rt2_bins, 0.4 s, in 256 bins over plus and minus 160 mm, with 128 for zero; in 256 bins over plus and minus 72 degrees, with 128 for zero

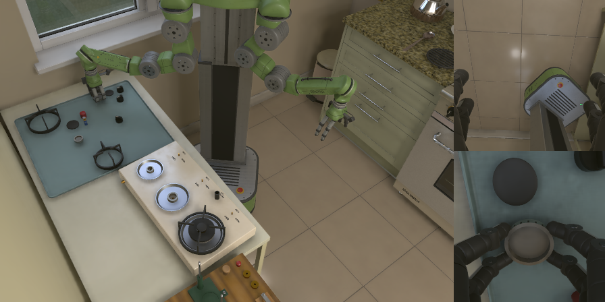R 57 -638 826, 0 0 -100, 77 64 0, 37, tips 18 -27 146, 18 26 146, -18 26 146, -18 -27 146. L 227 515 911, 0 0 -100, 66 -75 0, 126, tips 18 74 147, 18 -74 147, -18 -74 147, -18 74 147. Base. Camera 1580 127 2235, -66 -4 -75, -10 99 3

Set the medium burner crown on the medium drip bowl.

0 141 136 153 128 128 128 209 128 128 128 128 128 128 128 128 128 128 128 128 128 128 128 128 128 128 0 128 128 128 128 128 128 128 128 128 128 128 128 128 128 128
